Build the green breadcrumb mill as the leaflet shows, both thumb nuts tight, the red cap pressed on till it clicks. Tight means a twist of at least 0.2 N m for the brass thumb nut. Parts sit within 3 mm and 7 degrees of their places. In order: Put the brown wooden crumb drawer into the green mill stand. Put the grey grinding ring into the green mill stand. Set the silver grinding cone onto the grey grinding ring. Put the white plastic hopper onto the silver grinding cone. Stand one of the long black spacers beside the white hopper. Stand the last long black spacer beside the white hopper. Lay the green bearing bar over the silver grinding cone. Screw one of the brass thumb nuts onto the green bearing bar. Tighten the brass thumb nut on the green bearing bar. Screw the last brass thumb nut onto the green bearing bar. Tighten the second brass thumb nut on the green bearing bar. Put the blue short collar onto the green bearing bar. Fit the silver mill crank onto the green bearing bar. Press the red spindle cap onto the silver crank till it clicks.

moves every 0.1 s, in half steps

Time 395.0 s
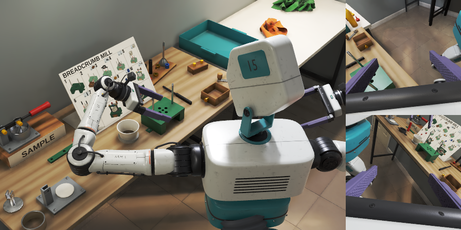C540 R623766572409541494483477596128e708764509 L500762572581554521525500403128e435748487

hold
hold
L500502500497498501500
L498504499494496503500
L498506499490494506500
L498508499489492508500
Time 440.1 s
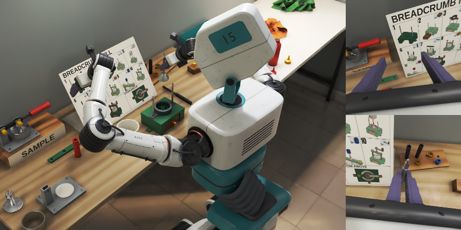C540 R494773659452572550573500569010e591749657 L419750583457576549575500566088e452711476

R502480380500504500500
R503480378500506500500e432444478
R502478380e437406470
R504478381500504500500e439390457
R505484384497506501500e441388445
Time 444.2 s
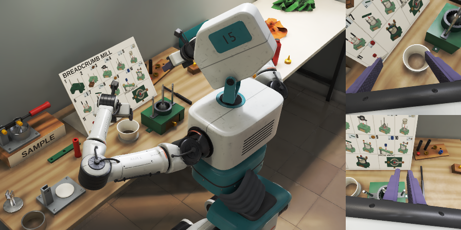C540 R500749628455573551575500566018e585708645 L453782577502577564600501497106e451734459

R541498607499494497500 L549542490498530499500
R541502605499496497500 L524522493500516500500
R538502605498496499500 L505508498500506500503
R540502606498494499500e582538513 L500500500
R542500606499494497500
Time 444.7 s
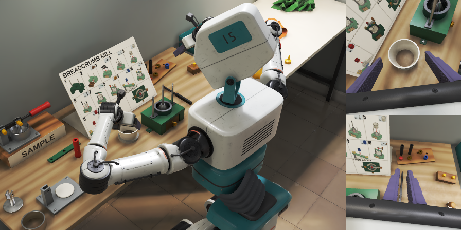C540 R512750658453575547571501570018e610721653 L459788576511577562598501482106e450736459

R540500602499496497500
R536500595499496497500
R530500578499496497500
R521500553
R511500526
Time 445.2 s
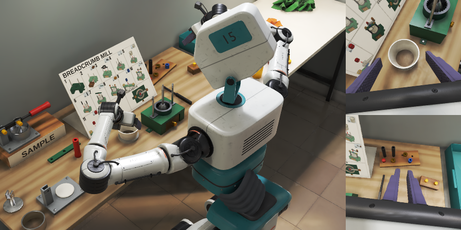C540 R521750681453577544568500573018e621728654 L459788576511578562598501482109e450736459

hold
R500500500500500500500
hold
hold
L503520515
L506538531
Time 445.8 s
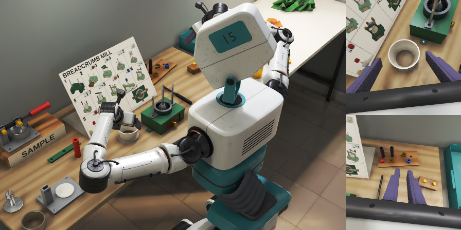C540 R521750681453577544568500573018e622728654 L459789577511578562598501482109e450735460

L508544536
L508540532
L505532523
L504524518
L501512510
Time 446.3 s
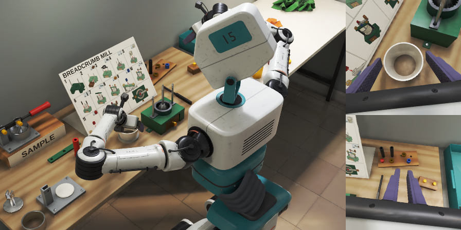C540 R521750681453577544568500573018e622728654 L461799585511578562598501482109e446733470

hold
hold
L500500500501500498471
hold
hold
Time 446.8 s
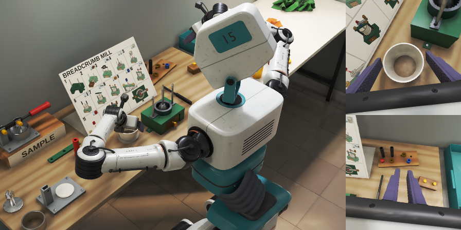C540 R521750681453577544568500573018e622728654 L461800586512577562598500482109e446734470

hold
hold
hold
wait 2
L500470500
L500438500
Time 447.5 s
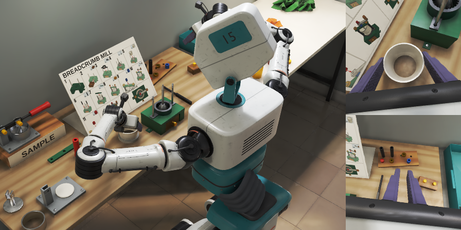C540 R521750682453577544568500573018e622728654 L461797586512577562598500482092e446733470

L500410500
L502392501
L511386509
L523390520e507446524
L542400535
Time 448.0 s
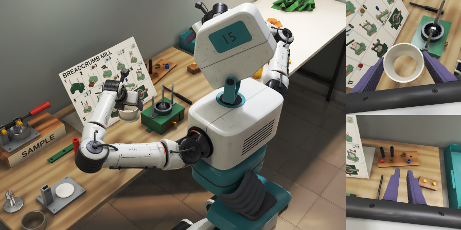C540 R521750681453577544568500573018e622728654 L464769587511577562598500482092e448724471

L559412546
L570424555
L575430559
L579436560e527434572
L579444560e535438569
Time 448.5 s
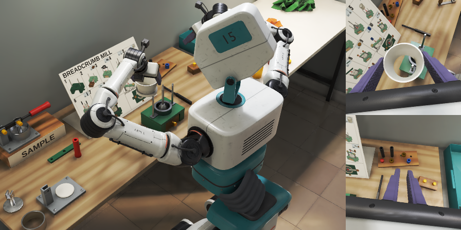C540 R521750682453577544568500573018e622728654 L483748602511578562598500482092e452705490

L574480557e531454565
L563526551
L538572530
L513600509
L500594500
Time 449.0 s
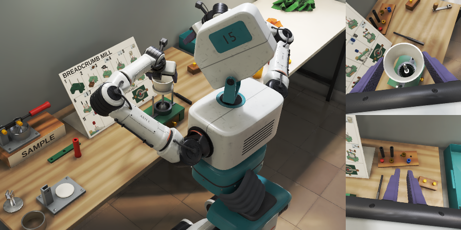C540 R521750682453577544568500573018e622728654 L497758613511577562598500482092e456700503

L499576497e492510510
L499558497
L499546497
L498540499
L500536500
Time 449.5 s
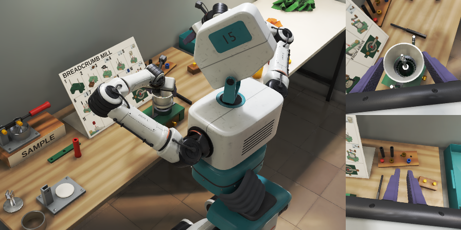C540 R521750681453577544568500573018e622728654 L496774612512577562598500482092e455703506

L500520500
L500506500
hold
hold
L500502500
L503504499
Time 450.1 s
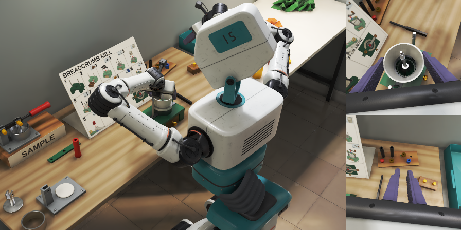C540 R521750682453577544568500573018e622728654 L497777613512577562598500482092e454703507

L504506500
L502508501
L500512500
L501512498
L501508498
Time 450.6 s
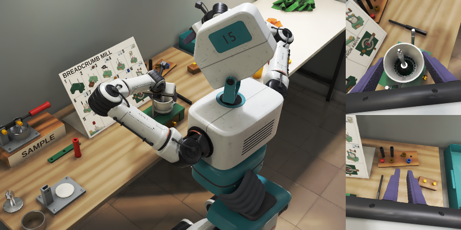C540 R521750682453577544568500573018e622728654 L497780612512577562598500482092e454703508

hold
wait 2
L499500502500500500510
hold
L500500500
hold
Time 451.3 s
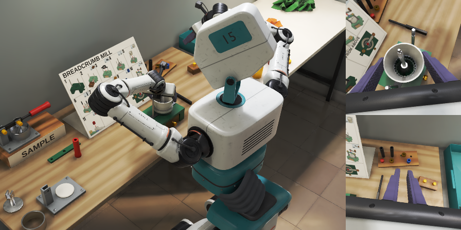C540 R521750682453577544568500573018e622728654 L497780613512577562598500482092e454704509

hold
hold
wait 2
R477516504502492501503 L500468500e509486489
R452534508501482503506 L496434498500498500500
R431552512501472503500 L484408496500494500500
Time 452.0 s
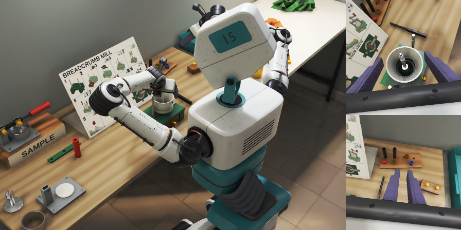C540 R516753682450576541563500578018e620729655 L497773612511577563598500483102e455701506

R415562513503466504510 L465398490500488500500
R408568513502462505500e462526511 L431418476500478500500
R408566513503462506503 L399448463500468500500
R412564515503464506500 L383472456500462500500e499504436
R417562514503466506500 L376486455500458500500e501506441
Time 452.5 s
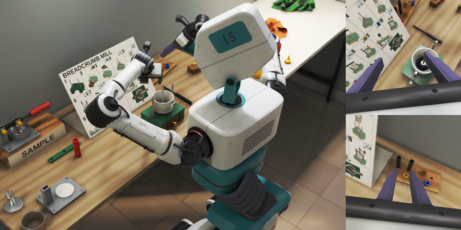C540 R492772686436574522533501594031e607737658 L475754605496577564600500506102e455701490

R435548510502472505500 L376492455500458500500e500512450
R453534506503480504500 L375492454499458502500e496518457
R476516503 L376490452501458503500e489528466
L376490452499458502500
L376492452499458502500
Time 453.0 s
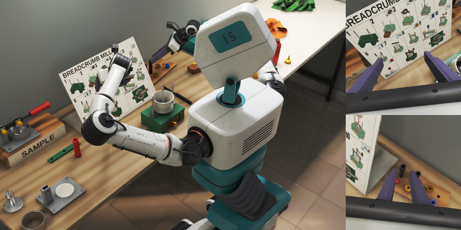C540 R481779688432572513518500598031e599742658 L441751592472577558590499545102e454707478

L384492454499460502500e492522486
L407494462499468502500e490520492
L435496473499478502500
L467496486501488503500
hold
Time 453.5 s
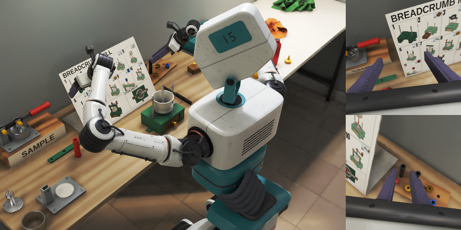C540 R481779688432572513519500598031e599742658 L419750583458577549575500566102e452711476

hold
hold
hold
R480518503
R463536505498498499500
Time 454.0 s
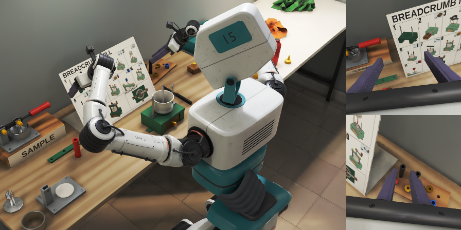C540 R480781688432572513519500598031e597743658 L419749583457576549575500566102e452711476

R459544505
R463538505
R472528505 L500500500
R479522505
R489512503
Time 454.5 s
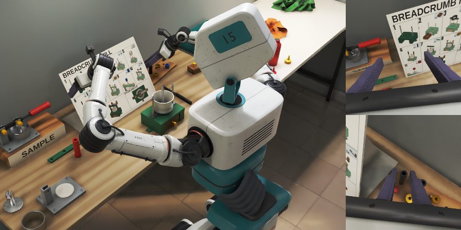C540 R471790690432572512518501598031e588747657 L419750583457576549575500566102e452711476

hold
hold
R500500500500500500476
hold
hold
hold
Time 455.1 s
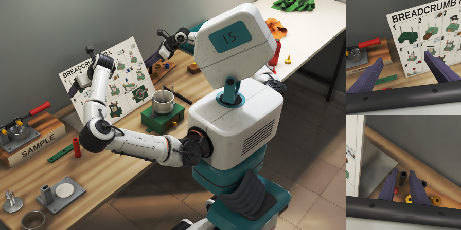C540 R470791690432572512518500598019e587747657 L419750583457576549575500566102e452711476

hold
hold
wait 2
R500472500
R500440500
R501410498
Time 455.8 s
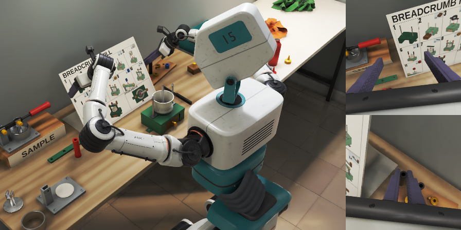C540 R470784690432572512518501598016e587744657 L419750583457576549575500566102e452711476

R504394493500498500500
R513394473500490500500
R524406447500480500500
R538432423500472500500
R549458403500464500500
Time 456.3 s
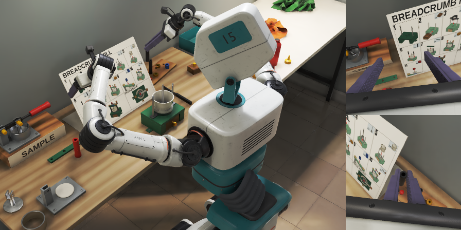C540 R476759678431572503505500600016e591734656 L419750583457576549575500566102e452711476

R553472395498460499500
R557478392498458499500e545498505
R556480389498458499500
R556478389498458499500
R558478390498458499500
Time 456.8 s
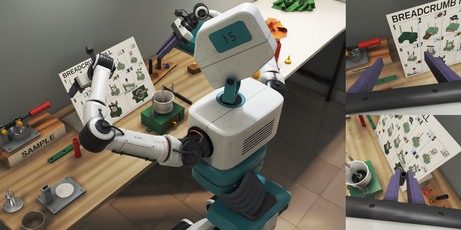C540 R491751649434572477467500594016e603734657 L419750583457576549575500566102e452711476

R557478392498458499500
R556480394498460499500
R553484404499462497500
R536500435499474497500
R517516466498486499500
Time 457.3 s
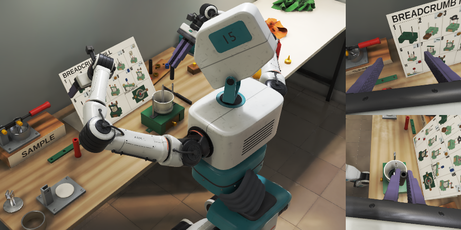C540 R505747623446573458438500579016e607735657 L419750583457576549575500566102e452711476

R505516487
R502506496
hold
hold
R500500500
R499504497
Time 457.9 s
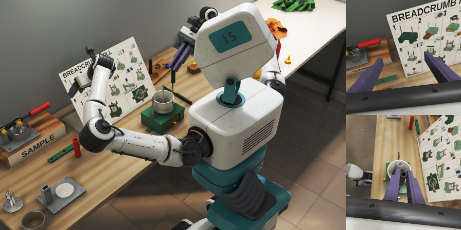C540 R506749622447572456436501577016e607736658 L419750583457576549575500566102e452711476

R497508496e503496499
R496510498
R498510499
R500512500
R500510500
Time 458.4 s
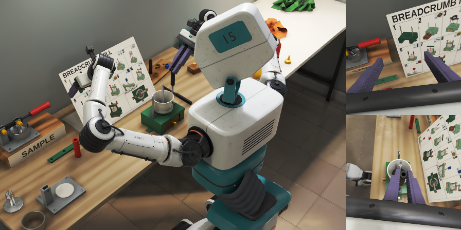C540 R505752621447572456436501577016e608737658 L419750583457576549575500566102e452711476

R500506500
hold
hold
hold
R500522500
R500546500
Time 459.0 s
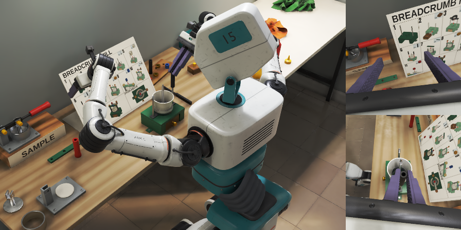C540 R505756621447572456436500577016e609738658 L419750583457576549575500566102e452711476

R500556500
R500556500
R500558500
R500556500
R502546501
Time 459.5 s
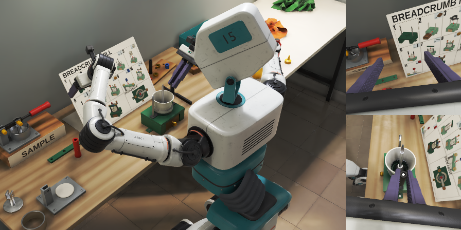C540 R505772621447572456436501577016e612745658 L419750583457576549575500566102e452711476

R502536501
R500528500
R500518500500500500510
R500508500
hold
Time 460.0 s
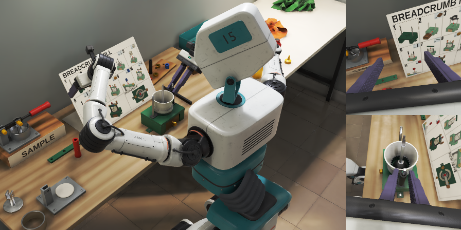C540 R505777621447572456436501577026e613748658 L419750583457576549575500566102e452711476

hold
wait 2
R500468500
R499436502e488470500
R495412518500504500500e487456499
R489408540500512500500e485460498
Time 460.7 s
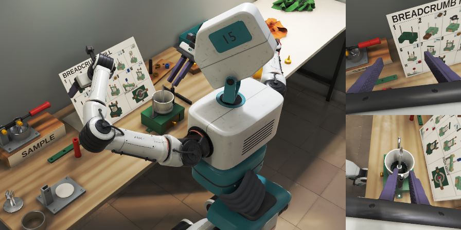C540 R505765623446572456437500578026e611742658 L419750583457576549575500566102e452711476

R479448575500526500500e494480499
R471498607500536500503e503496499
R468528620500538500500
R470538621500540500500
R470542621502540501500
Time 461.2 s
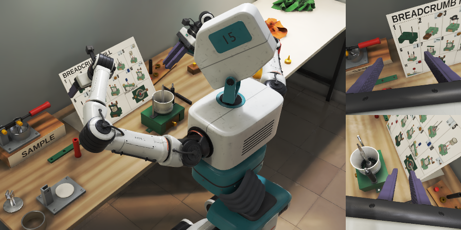C540 R498763651436572474464501593029e611741658 L419750583457576549575500566102e452711476

R469544622502540501500
R469544622502540501500
R472546622502540501500
R473542620502540501500
R474542614502538501503
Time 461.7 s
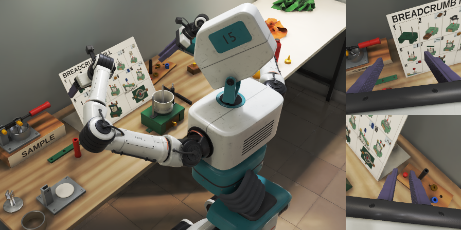C540 R490774684431572500501501600029e605744658 L419750583457576549575500566102e452711476

R479534591502532501500e470500500
R488522564502522501500
R493510533503512499500
R497506510
R499500502502502501500
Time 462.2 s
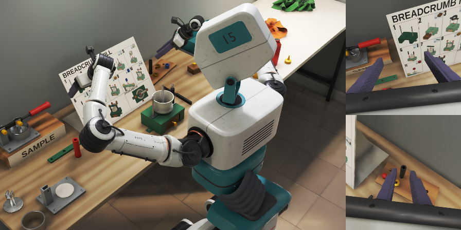C540 R486780699432572512518500598032e599744658 L419750583457576549575500566102e452711476

hold
hold
hold
R481520501
R464538503
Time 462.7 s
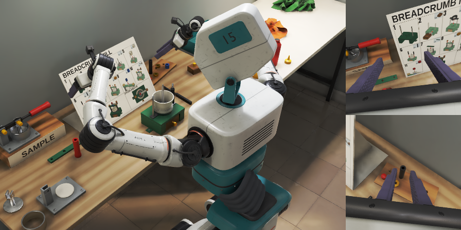C540 R485781699432572513518500598032e598745658 L419749583457576549575500566102e452711476

R459544507
R464538508
R470530504
R480522503
R489510503
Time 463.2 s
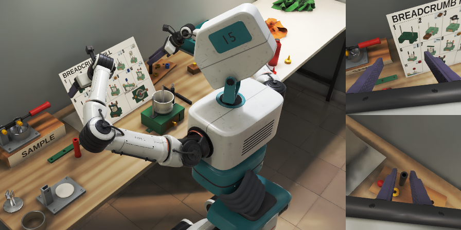C540 R476791700432572512518500598032e588749657 L419750583457576549575500566102e452711476

hold
hold
R500500500500500500475
hold
hold
hold
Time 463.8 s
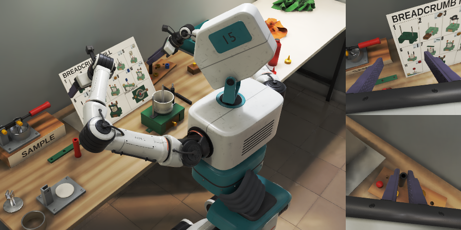C540 R476791701432572513518500598017e588749657 L419750583457576549575500566102e452711476

hold
hold
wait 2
R500470500
R500436500
R500406500
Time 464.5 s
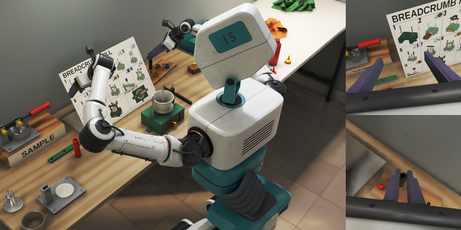C540 R476782700432572512518500598016e587746657 L419750583457576549575500566102e452711476

R499390497
R502384485501496498500
R502388467500490500500
R504414434500480500500
R506446398500470500500
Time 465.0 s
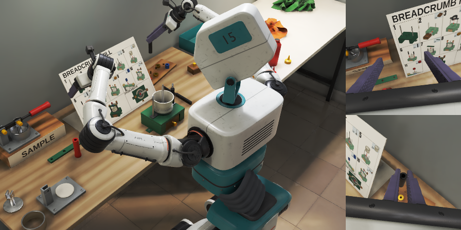C540 R476754689431572505507500600016e585733655 L419750583457576549575500566102e452711476

R508472381500466500500
R510486373498462499500
R510494371498462499500
R511496372498462499500e510500503
R511494372497460501500e506498501
